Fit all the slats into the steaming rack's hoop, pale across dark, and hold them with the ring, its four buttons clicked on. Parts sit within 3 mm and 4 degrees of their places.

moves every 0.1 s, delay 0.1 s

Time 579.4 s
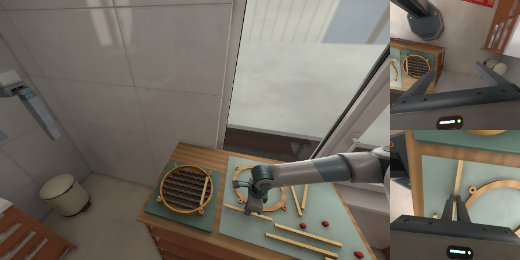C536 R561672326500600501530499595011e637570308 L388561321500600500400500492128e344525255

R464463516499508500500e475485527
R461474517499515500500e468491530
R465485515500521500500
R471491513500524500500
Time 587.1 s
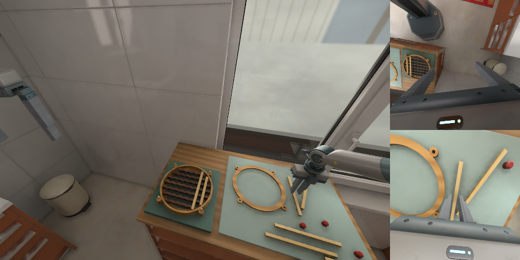C536 R632674350499600500597500476021e658566279 L388561321500600500400500492128e344525255

hold
hold
hold
R500504498
R500508498500501499500
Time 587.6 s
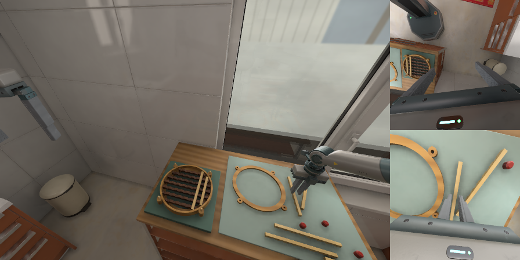C536 R632674350500600500597500476021e658567279 L388561321500600500400500492128e344525255

R500511498
R500510499
hold
hold
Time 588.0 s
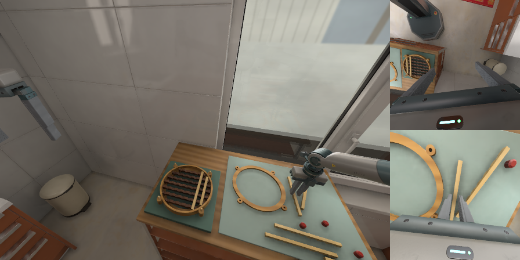C536 R632677350501600500597499475021e657568280 L388561321500600500400500492128e344525255

R500500499
R500499499500500500479
hold
hold
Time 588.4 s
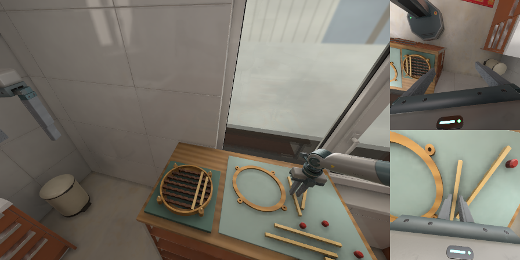C536 R632678350501600500597499475011e657568280 L388561321500600500400500492128e344525255

hold
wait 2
R500488499
R497476499
R482467500
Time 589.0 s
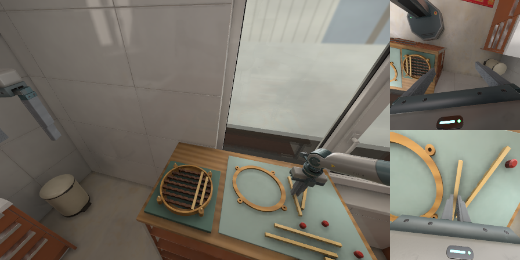C536 R632675350501600500597499475011e658567279 L388561321500600500400500492128e344525255

R463465501
R446472503
R436480505
R430488505e482502533
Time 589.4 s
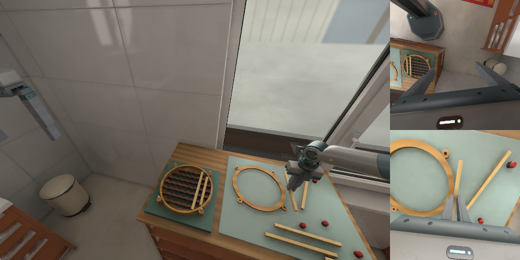C536 R618666351501600500597499475011e656566283 L388561321500600500400500492128e344525256

R428491505e479503536
R428493504e476505538
R428493503e473504540
R428493504
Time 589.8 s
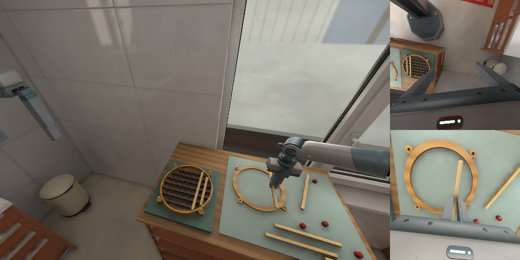C536 R595664352501600500597499475011e649567294 L388561321500600500400500492128e344525255

R428493504500500501500
R428493504
R428494504
R428493504e455506543
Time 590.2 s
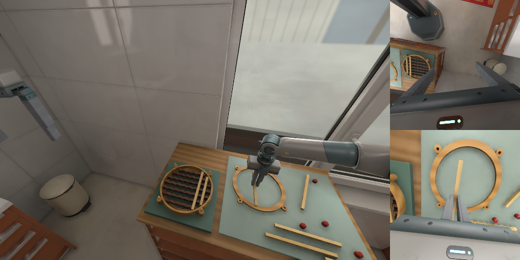C536 R569662354500600500597499475011e638569307 L388561321500600500400500492128e344525255

R428493504
R428493505
R428493504
R428494504
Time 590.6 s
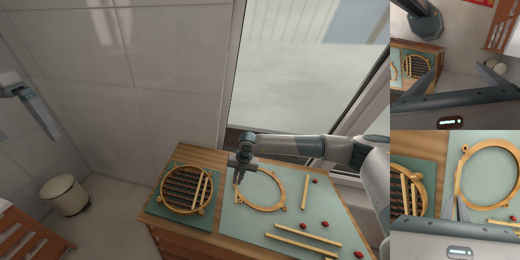C536 R548660356500600500597499475011e623571320 L388561321500600500400500492128e344525255

R429494504e442504534
R428493504
R429493504
R429493504
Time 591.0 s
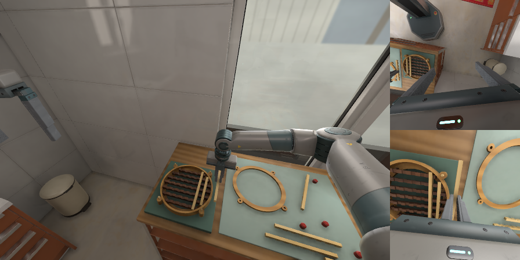C536 R525658357501600499597499475011e604572330 L388561321500600500400500492128e344525255

R429493504
R429493504500501501500
R429494504
R429495504e431502512
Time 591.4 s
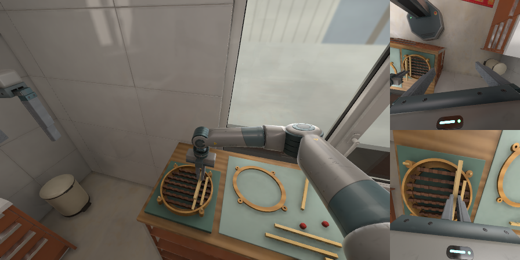C536 R502656358500600499597499474011e583574337 L388561321500600500400500492128e344525255

R430498504e429501509
R435508504
R443519503
R461526501
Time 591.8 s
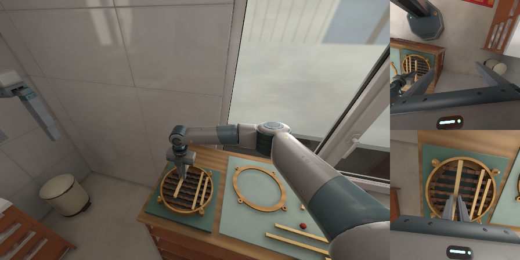C536 R481658360500600499597499474011e562575338 L388561321500600500400500492128e345525255

R479525500
R493517500
hold
hold
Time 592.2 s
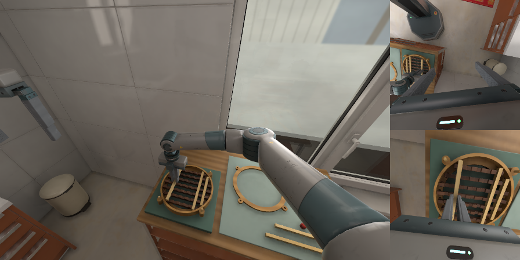C536 R475665360500600499597500474011e556579337 L389561321500600500400500492128e345525255

R501500499
hold
hold
hold
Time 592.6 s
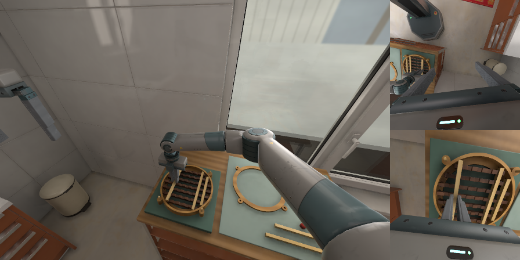C536 R475665360500600499597500474011e556580337 L389561321500600500400500492128e345525255

R501501500
R501502500
R501504500501500499500
R501505499
R501506499
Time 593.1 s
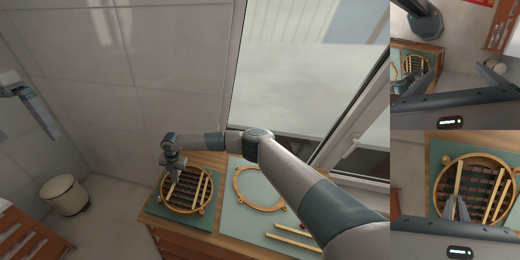C536 R475667360500600500597500474011e555580337 L389561321500600500400500492128e345525255

R501507499500500500500
R501507499
R501507499
R501507499
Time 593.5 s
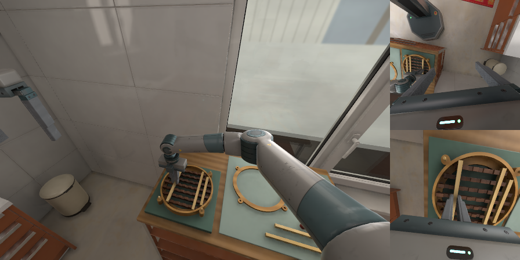C536 R475669360501600500597499474011e554582337 L389561321500600500400500492128e345525255

R501505499
hold
hold
R501501499500500500510
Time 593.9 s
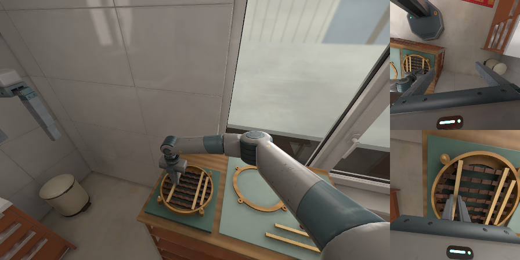C536 R475671360501600500597499474011e554582336 L389561321500600500400500492128e345525255

hold
R501500499
hold
R501496499
R503486498
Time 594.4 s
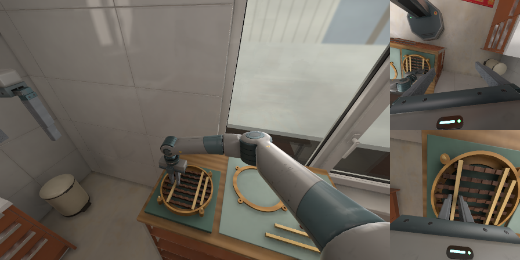C536 R475671360501600500597499474021e554583336 L389561321500600500400500492128e345525255

R510477495500499500500
R527477486500497500500
R546484477500494500500
R559492471500489500500
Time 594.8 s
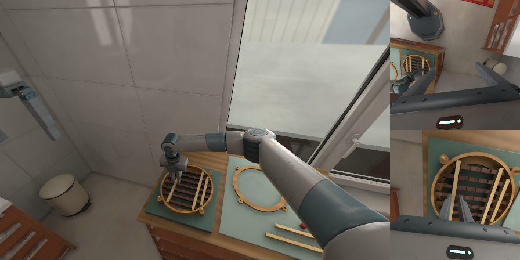C536 R482665357501600500597499477021e563579338 L389561321501600500400501492128e345525255

R565497468500484500500
R565500467499480500500
R564502467499477500500
R563503467499476500500e560493487
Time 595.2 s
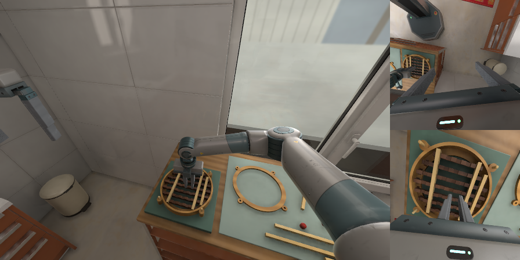C536 R499664349500600501600500493021e584577336 L389561321500600500400500492128e344525255

R563502467499475500500
R563502468499475500500
R563502468499475500500
R563502468500475499500
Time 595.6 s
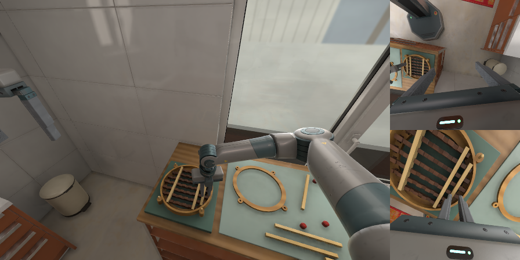C536 R522665338500600500597500524021e604575330 L388561321501600500400500492128e344525255

R563502468500475499500e555490473
R563502468500475499500e555487470
R563502468499475500500
R562502468499475500500
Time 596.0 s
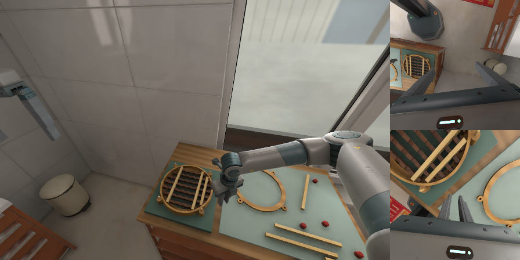C536 R539666329500600501588499547021e622571321 L388561321500600500400500492128e344525255

R563502468499475500500
R562502468500475500500
R562502468500475500500e550487450
R563502467500475499500e548485447
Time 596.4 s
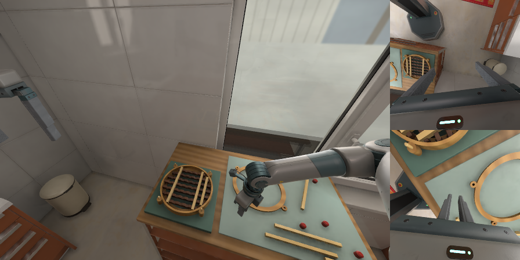C536 R559667320500600500572500570021e640568305 L388561321500600500400500492128e344525255

R562502468499475499500
R563502468499475499500
R563502468499476500500
R564502467500478500500
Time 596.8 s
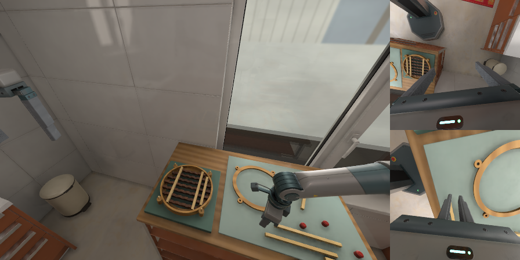C536 R579668310500600500549500587021e655564285 L388561321500600500400500492128e344525255

R563503467500481500500
R563506467500485499500
R557509471500490499500
R542514478500494499500
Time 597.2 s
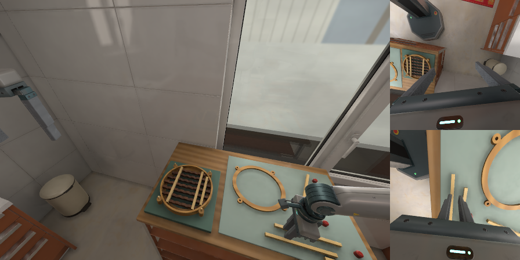C536 R600669300500600500531500595021e665561260 L388561321500600500400500492128e344525256

R525516486
hold
R504506498
hold
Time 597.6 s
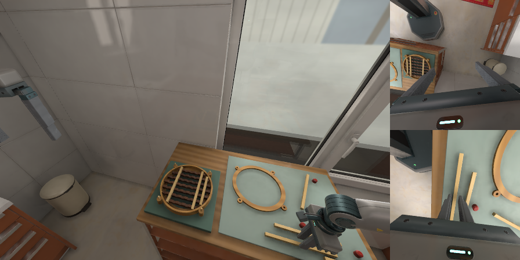C536 R608674296500600500527500596021e667561254 L388561321500600500400500492128e344525256

hold
hold
R500504499
R501509499
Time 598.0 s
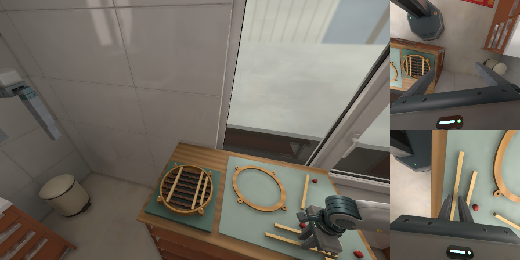C536 R608674296500600500527500596021e667561255 L388561321500600500400500492128e344525256

R501511499
R500510499
R500507499
R500503499500499500500
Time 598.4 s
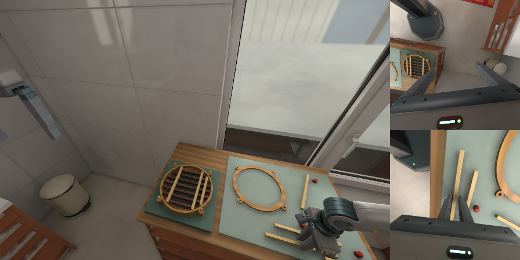C536 R609678296500600500527500596021e666562256 L388561321500600500400500492128e344525256

hold
hold
hold
R500499499500500500479
